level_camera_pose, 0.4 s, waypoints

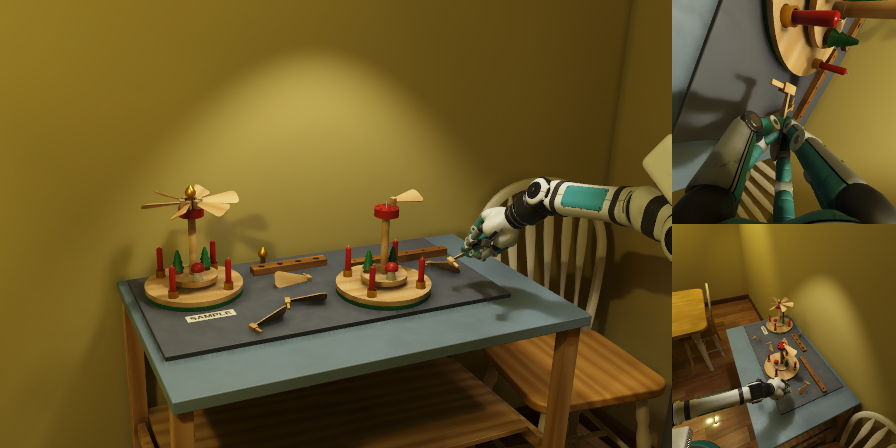R 336 655 1742, -53 68 51, 7 -56 82, 5, tips 0 -13 146, 8 -3 151, 3 6 150, -7 8 148, -11 -5 146. Base. Camera 772, 1 33 95, 100 -2 0
R584664686447568551507444582005t500500500i500500500m500500500r500500500l500500500 B500500500

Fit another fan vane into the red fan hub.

R571649682448527581524414545000t500511494i477508487m488482488r512486488l515507491
